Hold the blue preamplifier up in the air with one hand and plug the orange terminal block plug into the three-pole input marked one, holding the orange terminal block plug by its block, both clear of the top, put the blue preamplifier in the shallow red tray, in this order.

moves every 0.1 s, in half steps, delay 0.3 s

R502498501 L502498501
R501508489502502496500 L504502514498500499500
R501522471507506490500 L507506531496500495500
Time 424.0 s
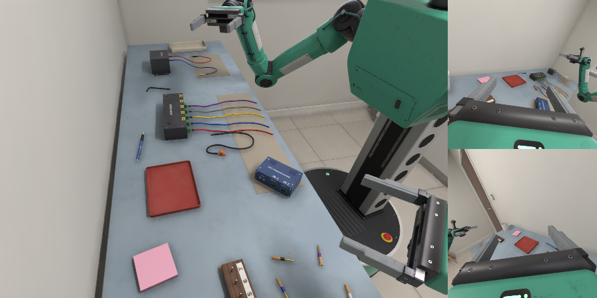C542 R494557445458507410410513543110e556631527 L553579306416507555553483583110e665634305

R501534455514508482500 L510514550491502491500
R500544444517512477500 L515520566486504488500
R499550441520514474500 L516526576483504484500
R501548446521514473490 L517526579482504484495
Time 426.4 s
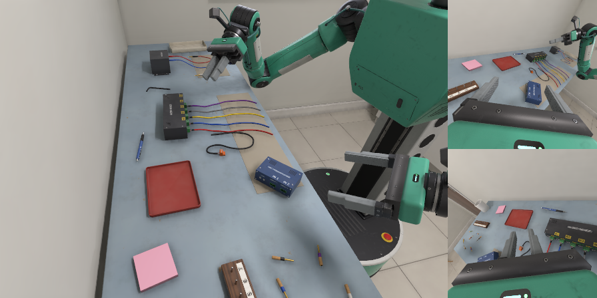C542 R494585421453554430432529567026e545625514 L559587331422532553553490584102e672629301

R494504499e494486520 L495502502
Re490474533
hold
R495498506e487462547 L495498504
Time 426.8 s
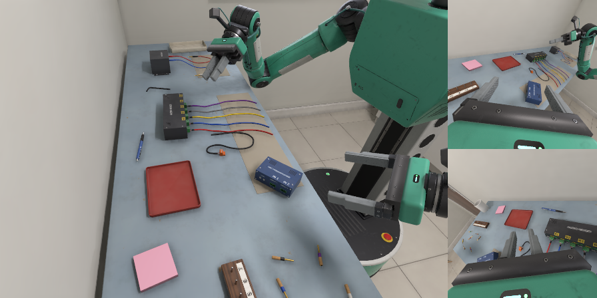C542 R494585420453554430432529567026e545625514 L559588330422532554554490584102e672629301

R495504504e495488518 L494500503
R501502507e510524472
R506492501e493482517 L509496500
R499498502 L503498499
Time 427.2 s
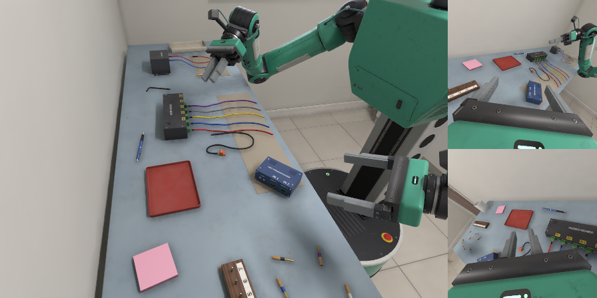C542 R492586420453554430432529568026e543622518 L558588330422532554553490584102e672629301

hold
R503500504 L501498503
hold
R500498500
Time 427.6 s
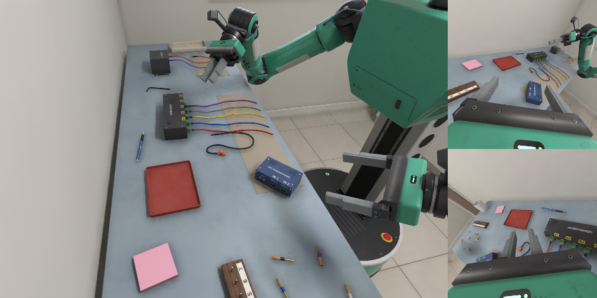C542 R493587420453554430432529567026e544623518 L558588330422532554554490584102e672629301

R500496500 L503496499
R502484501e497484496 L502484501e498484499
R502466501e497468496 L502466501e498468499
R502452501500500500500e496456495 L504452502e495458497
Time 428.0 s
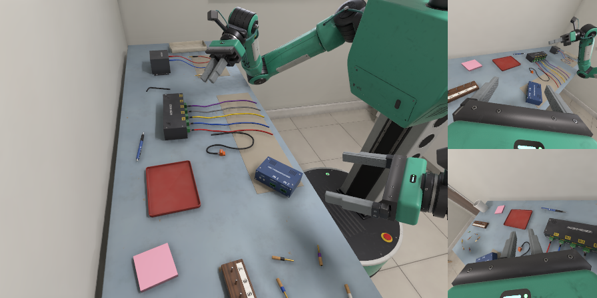C542 R492586420453554430432529567026e544623518 L558588330422532554554490584102e672629301

R504450502e494456495 L503450504e493456496
R502456501e497458496 L501456503e494460499
R502462501e501462498 L500462500e497462501
R501472503e506468501 L502472501e503466506
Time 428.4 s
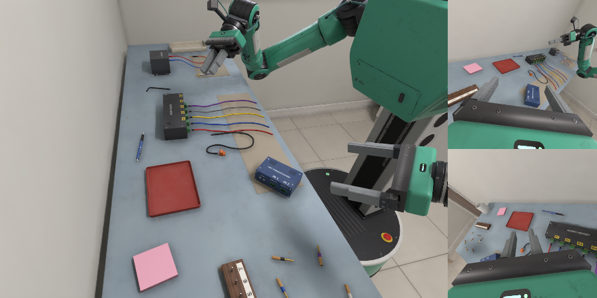C542 R493578420453554430432529567026e543617517 L558580330422532554554490584102e671624300

Re508482502 L502486501e503480506
hold
L501500503
hold
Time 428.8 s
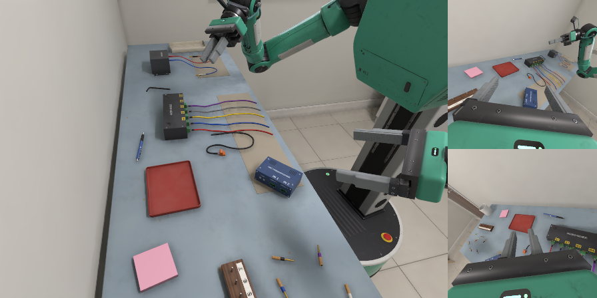C542 R493571420453554430432529567026e544609517 L558573330422532554554490584102e672615300

hold
R504512488505504494500 L505508512496500498494
R502530474512508486500 L506522523494502495500
R501542464516510479500 L506536535491502491500
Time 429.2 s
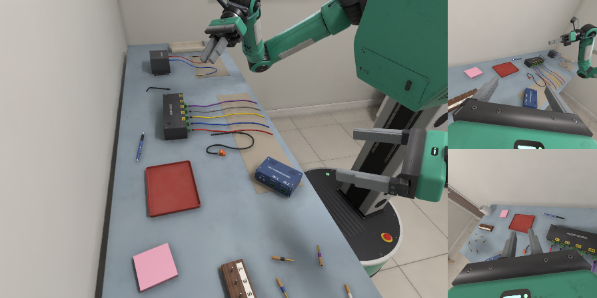C542 R492572420453554430432529567026e544608518 L558573330422532554554490584102e672615301

R503548463517512475500 L508546545490502488500
R504548466519514472500 L509550548487504486500
R505546469519514472500 L509550548485504485500
R506544471521514473500 L508552545483504484500
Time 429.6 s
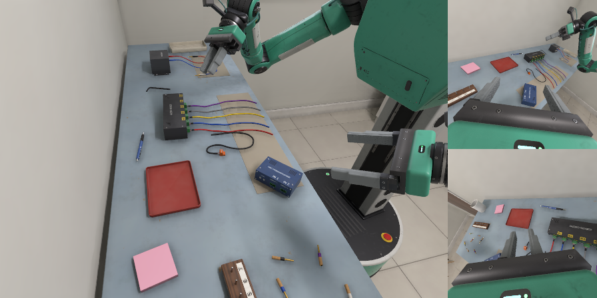C542 R492579414457565438440530574026e541607512 L558579336424539553554492584096e673614301

R507542474521512473500e479476455 L507554542482504484500
R508540477519512472500e471460473 L505554539482504482500
R508542480519514472500e468450483 L503556538484504483500
R508542481520514470500e468448483 L501558537483504484500
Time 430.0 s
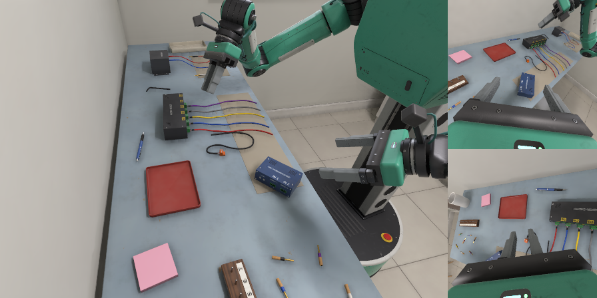C542 R493590407467582453455530584026e537605500 L560591346431553549556495583096e673613300

R509542482519514472500e470448480 L498558533485504485500
R508542484519512472500e474452477 L496560529487504486500
R510544485519512472500e478454473 L493560526487504486500
R512546486519514472500e481456472 L492554520489502490500
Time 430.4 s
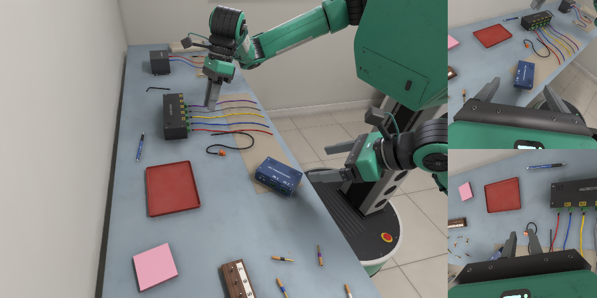C542 R495599402483594469470525592026e531595495 L560604354440567544558498582096e668614300

R513548489521514473500e484460469 L492546516493502492500
R514552491521512473500e490472463 L494536511
R514556491519512472500e495482461 L495522509498500499500
R514558494517512475500e499490463 L497512505
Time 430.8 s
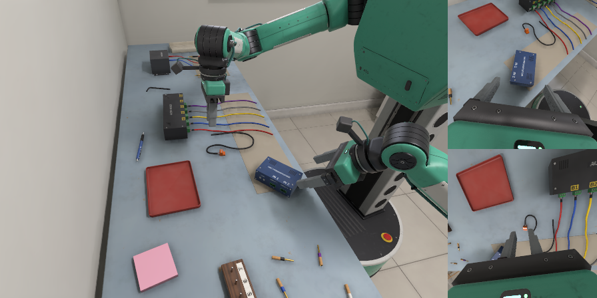C542 R497610398502599485484515598026e526585490 L558617359447575539559500580096e663617303

R514554498515510481500e504502466
R511546501509508487500 L502498501
R509538500504504493500
R506520501
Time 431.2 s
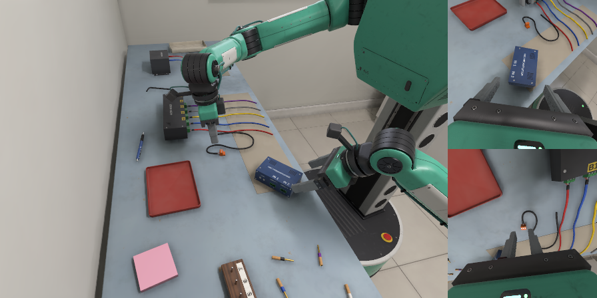C542 R499622396521598498494503600026e525580482 L557622360448576538560500580096e662619305

R504504502500500500500
R501498503
hold
hold
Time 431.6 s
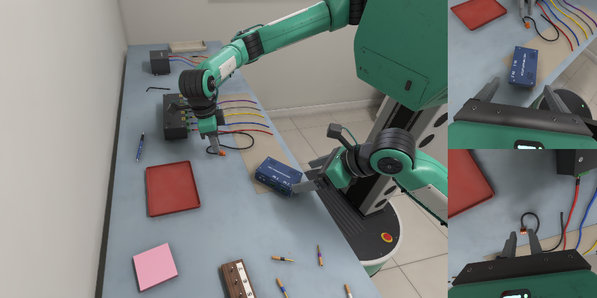C542 R501629396526597501497500600026e526583479 L557621360448576538560500580096e662618305

hold
L501496503
R503496504
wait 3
R503502504500502500500 L500506504
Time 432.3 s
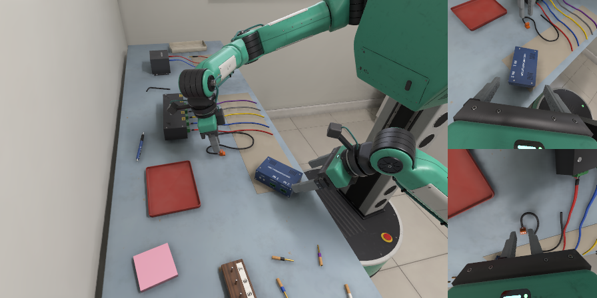C542 R501629396526597501497500600026e526583480 L557621360448576538560500580096e662618305

R504508502501504498500 L496514507
R505512503499506497500 L494522508
R505514503 L493528510499500502497
R505516503 L492532511
R506516501499500502497 L490532511500500500495
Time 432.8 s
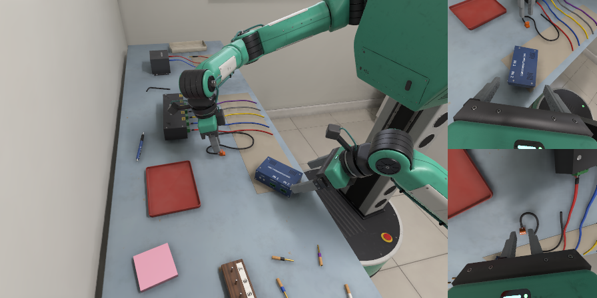C542 R501630396526597501499500600026e526584480 L556623361448576538560500580096e662619305

R506516501 L491528509
R505512503 L494524508500500500495
R505508503 L495518506
R504504502 L497510505
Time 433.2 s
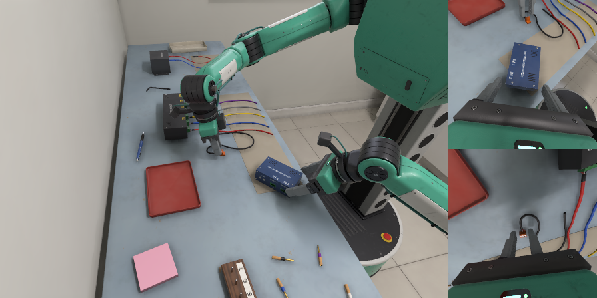C542 R502633397526596500500500600023e527586480 L554630362448576538560500580089e663622308

R502502501 L499504502
Le496508507
hold
R502496501500500500477 L501498503500500500460
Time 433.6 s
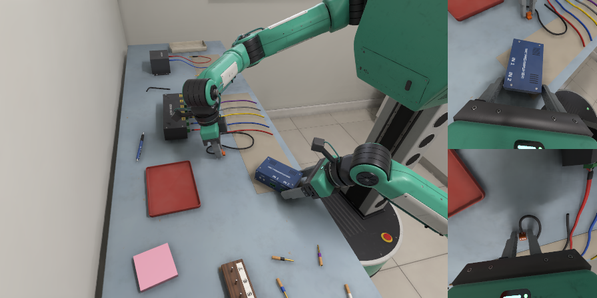C542 R503636397526596500500500600023e527587481 L553634363448576539560500580084e663623310

L501498503500500500460
L502498501500500500460
L502498501500500500490
L502498501500500500490
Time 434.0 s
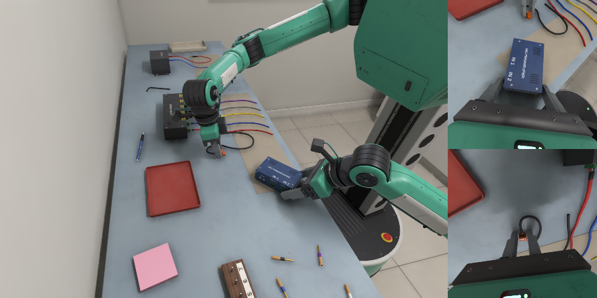C542 R503636397526596500500500600015e527587481 L552634363448576539560500580076e663624311

L502498501500500500490
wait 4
R502474501
R503448499
R505422494500498500500e484456492
R510408485500494500500e478434486
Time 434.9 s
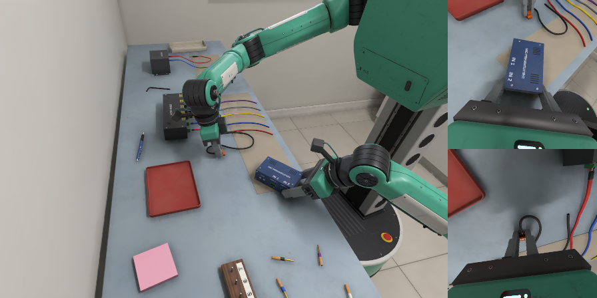C542 R503636397526596500500500600014e527587481 L552634363448576539560500580070e663624311

R516402474500488500500e475414478
R522406466501486498500e480408469
R527412458501486498500e489418456
R531418449498484499500e497426446
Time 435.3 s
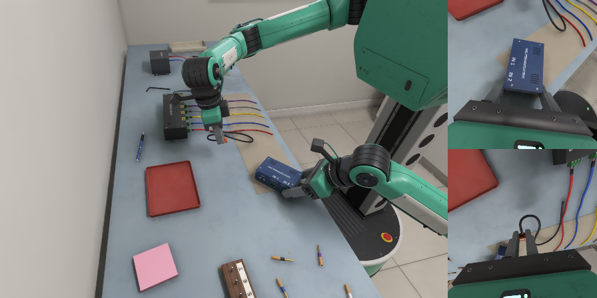C542 R504618394526597500497500600014e524578480 L552634363448576539560500580070e663624311

R535424442498482499500e504434437
R535430437500484500500e511430436
R536440440500488500500e515444433
R532450447498490499500e516460443
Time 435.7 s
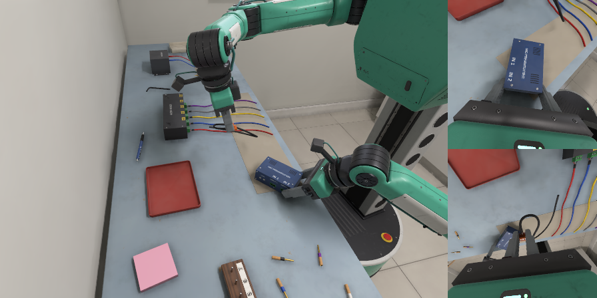C542 R510600383527596503485501599014e521560472 L552634363448576539560500580070e663624311

R525464461498492499500e515478454
R516474474
R508486489
hold
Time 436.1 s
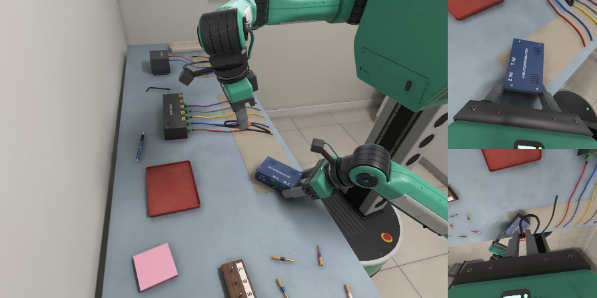C542 R517588371527596506476501597014e524547458 L552634363448576539560500580070e663624311

hold
hold
hold
hold
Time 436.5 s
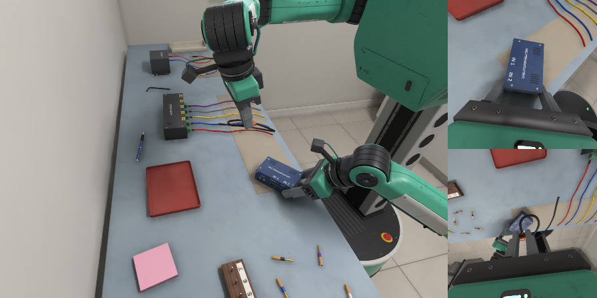C542 R519586368527596506475501597014e525545454 L552634363448576539560500580070e663624311

hold
R504498502
R502500501500498500500 L501496503
R496504503499496502500 L494484508497500501500
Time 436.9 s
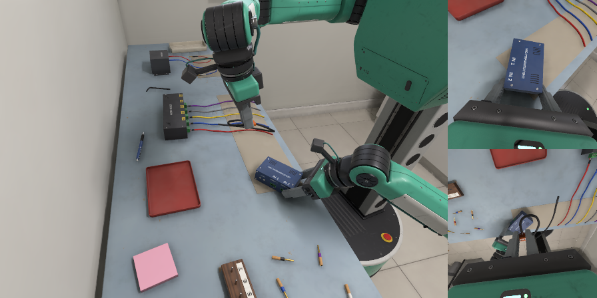C542 R519586368527596506475501597014e525545454 L552634363448576539560500580070e663624311

R494510503497492505500 L484466514496502503500
R493512505495486509500 L469450520494510508500
R495510506495480513500 L461440522490516511500
R495508504494478515500 L458436523488520514500
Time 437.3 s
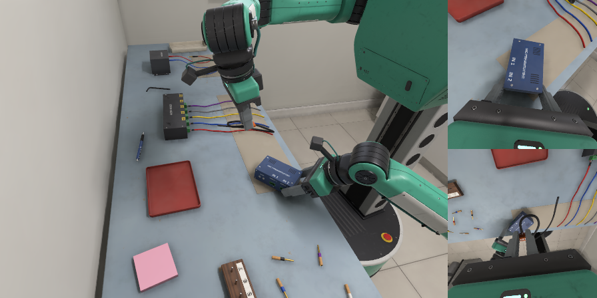C542 R518587368526597506473501596014e525546454 L551633364448577538560501580070e661624311

R498508504493478514500 L461434522487522516500
R500508504493478514500 L464430522488522514500
R501508507493478512500 L467426519487518511500
R503510506493480512500 L476428517490516511500
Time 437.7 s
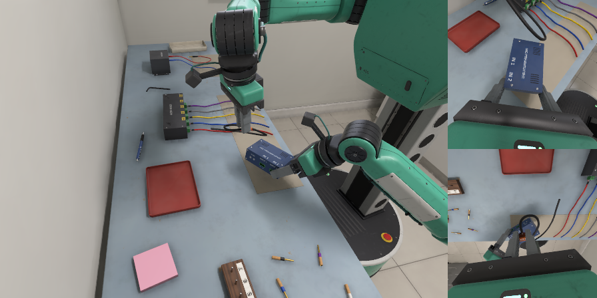C542 R517590368515599505459502591014e524545456 L543621368447576539569512571070e648621310

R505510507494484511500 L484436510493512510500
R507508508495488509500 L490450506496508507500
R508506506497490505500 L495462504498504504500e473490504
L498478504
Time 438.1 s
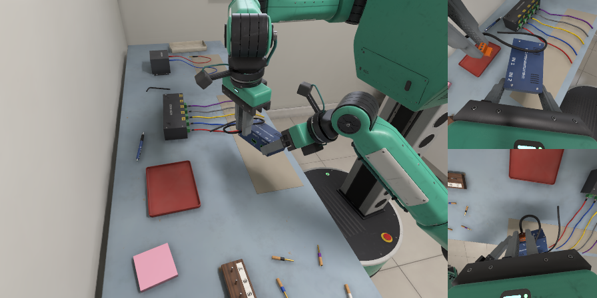C542 R517592369505600501445502584014e523546459 L536606372446575539577524560070e633615309

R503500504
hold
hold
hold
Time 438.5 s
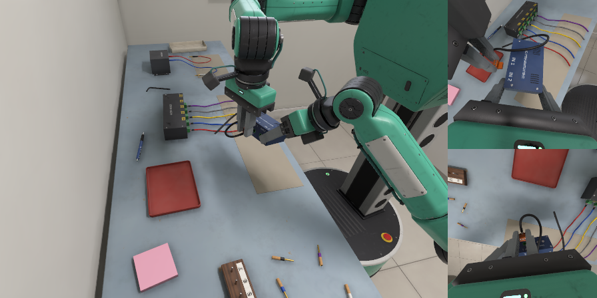C542 R518594370502600500440501580014e523546462 L535600372446574539578526557070e628612308

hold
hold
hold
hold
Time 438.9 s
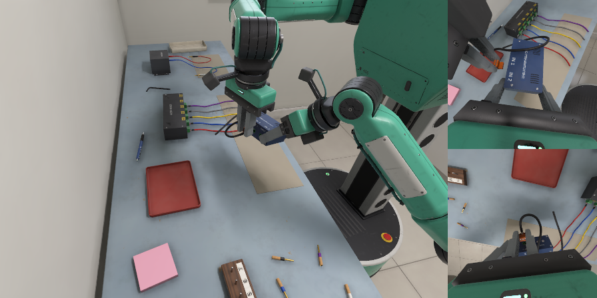C542 R518594370502600500441501580014e523546462 L535600372446574539578526557070e628612308

hold
R502498505495500506500
R503498508490500511500
R505498512486500513500
R508498511485502512500
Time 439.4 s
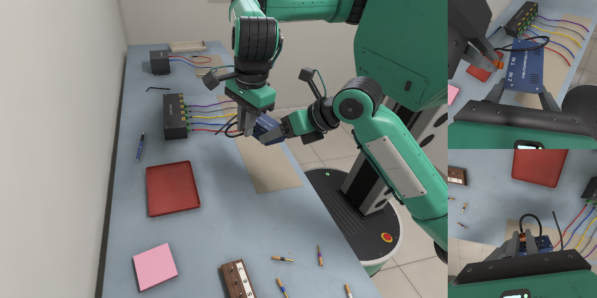C542 R518594370501600500441501580014e523546462 L535600372446574539578526557070e628612308

R507498508488502510500
R505500507
hold
hold
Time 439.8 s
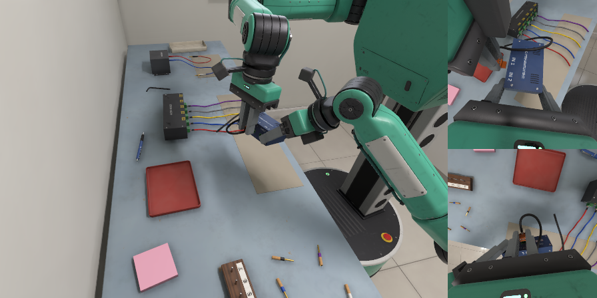C542 R519594372492599490441504581014e521547468 L535600372446574539578526557070e628612308

L502496501
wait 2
R504498505
R506498505
R506498505
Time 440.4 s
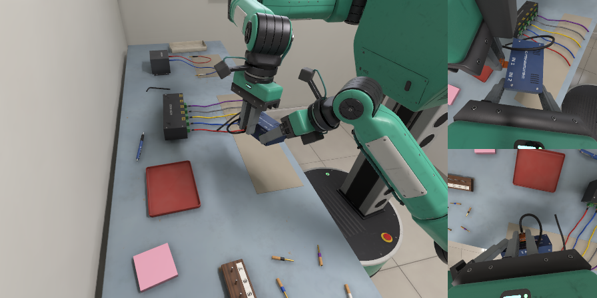C542 R519594372491599489441504581014e520547470 L535600372446574539578526557070e628612308

R506500505
R508500506
R511502510501502498500
R511502513502504496500
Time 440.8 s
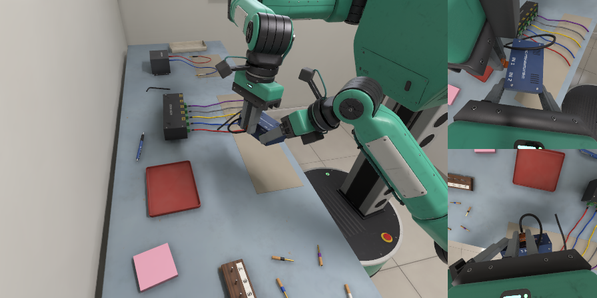C542 R520594373491599489441504581014e520547471 L535600372446574539578526557070e628612308

R513504514504504493500
R515506515504504493500
R518506514504502493500
R519506515504502493500
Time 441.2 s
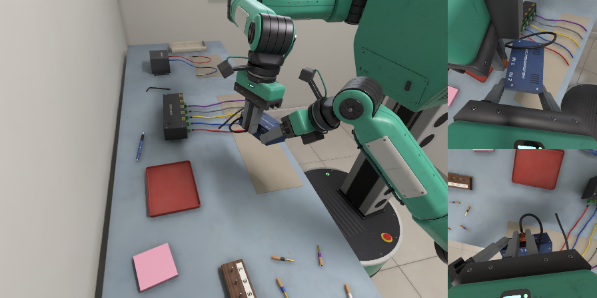C542 R521594374491599489443504582014e520547472 L536600373447575540579526556070e628612308

R521508516505502491500
hold
hold
hold
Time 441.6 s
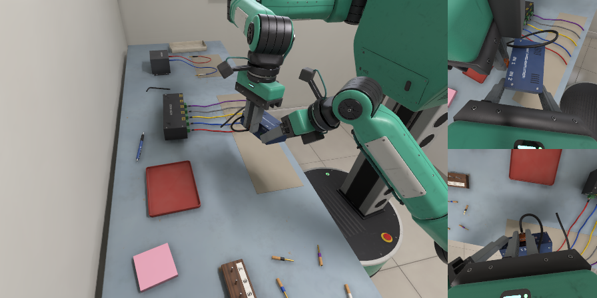C542 R522595376493599490445505583014e520548473 L536600373448575541580525555070e628612308

hold
hold
hold
R516506508
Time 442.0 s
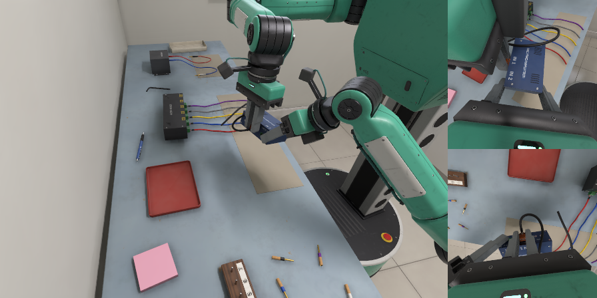C542 R523595376495599491446505584014e520549473 L536600373449575541580525554070e628612308

R519506512
hold
hold
R506500497503496499500
R497496489501494503500
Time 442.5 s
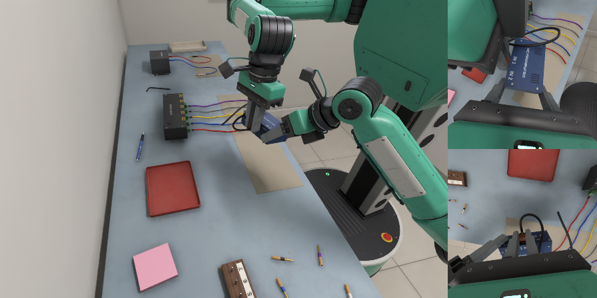C542 R523596377494599490446505584014e520549474 L537600374449575542581525554070e628612308

R492494485498492504500
R491492486497492505500
R494492490497496505500
hold
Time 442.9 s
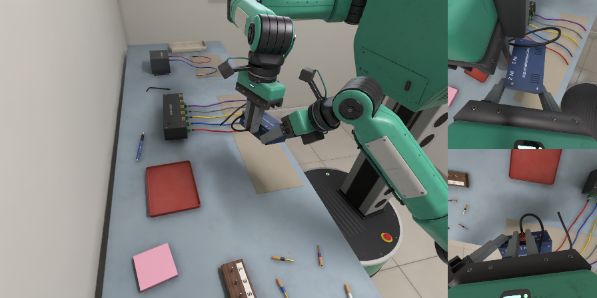C542 R522595375493599490444504583014e520548473 L536600372447575540578526556070e628612308

hold
hold
R504498502
R504498505497502501510
R505498503497500501507
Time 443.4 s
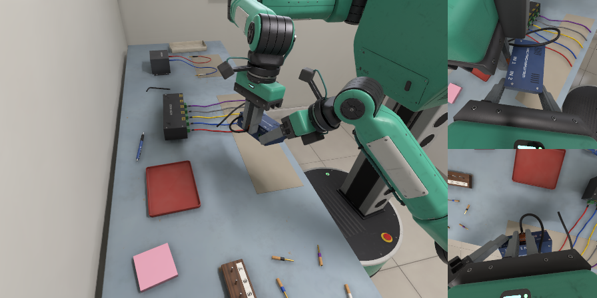C542 R521594374492599490441504581014e520547471 L535599371445574538576527559070e628612308

R504498502499500502500
hold
R499494502
R487480500
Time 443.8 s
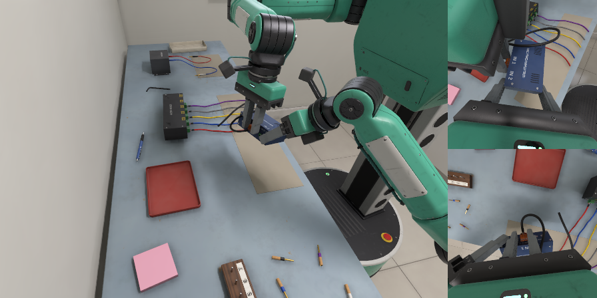C542 R521595374491599489441504581021e520548472 L535600372446574539577526557070e628612308

R472464501
R457446505
R445432510 L497496501
R442426519498500504500 L482498495500502500500
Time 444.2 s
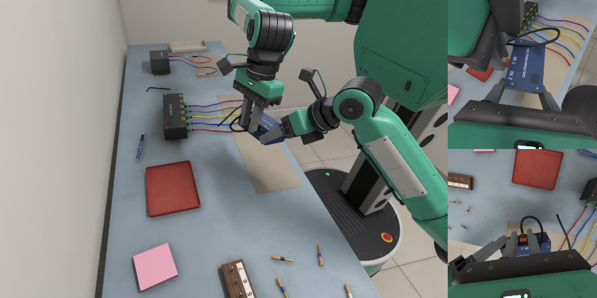C542 R519592374491599489441504581021e520547472 L535600372446574539578526557070e628612308

R446428530495500509514 L463498489503504499500
R453434547491500513500 L441500483504504497500
R463446566489502517529 L424504476505504496500
R478460581488502519500 L420508476505504494500
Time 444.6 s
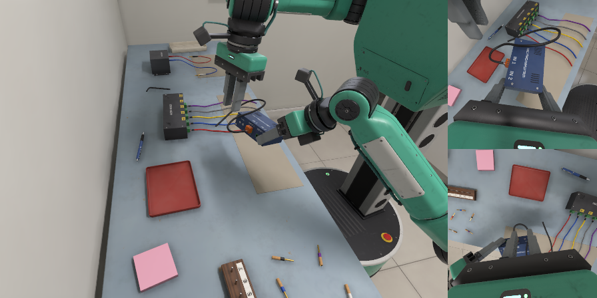C542 R507578376489599488441504581021e520540473 L532600371447575540578526557070e627612308

R490474587490500519500 L421512474505506496500e448482522
R502486582492500516500 L423516475503506495500e449482525
R508492572492502511500 L423518475505506494500e446476526
R508496554496502507500 L424522473505506494500e443472527
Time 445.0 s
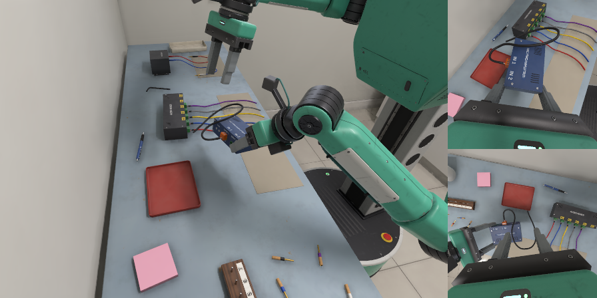C542 R500568391477595480442503581050e519535489 L516602366452576544581520554070e618608310

R507498538498500504500 L424526473505506494500e444472529
R506500519 L425530474505508494500e439468534
L427532475505508494500
R503498499 L431538477505508494500
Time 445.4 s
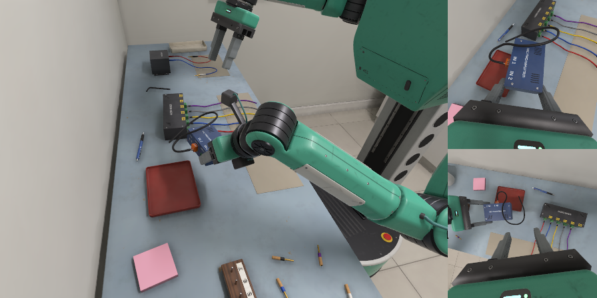C542 R501567405469592476442502582050e520536507 L498607360459577549585514550070e607603316

L435542477506508492500
L447544481505506494500
L460544486503506495500
L477538492502504496500
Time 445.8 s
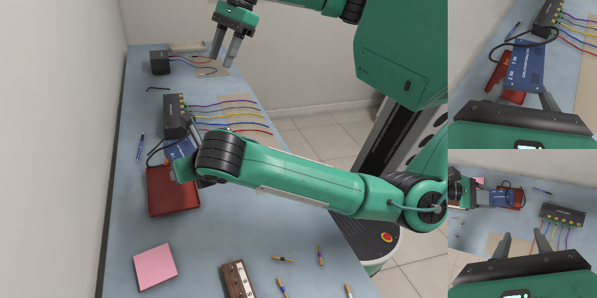C542 R501567406468592476442502581050e521537510 L482616355467577555589506545070e594595323

L490526497
L501514498
hold
hold
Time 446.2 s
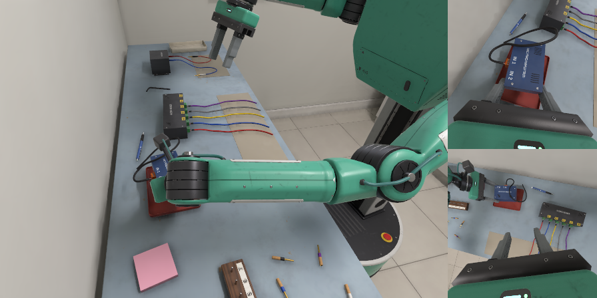C542 R501567406469592476442502581050e521537510 L474625352473577558591501542070e583585332

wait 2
L504496502503500499500
L504496500
L504494500
hold
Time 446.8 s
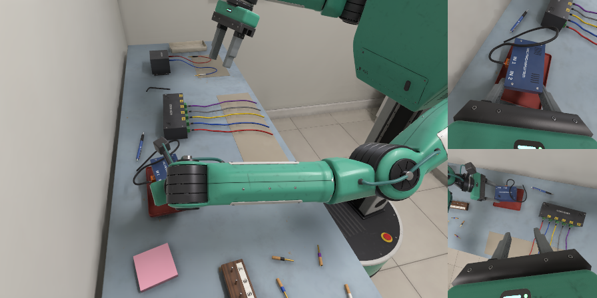C542 R501567406469592476442502581050e521537510 L474627352472577558591501542070e582585333

hold
hold
L504502500
L506508501
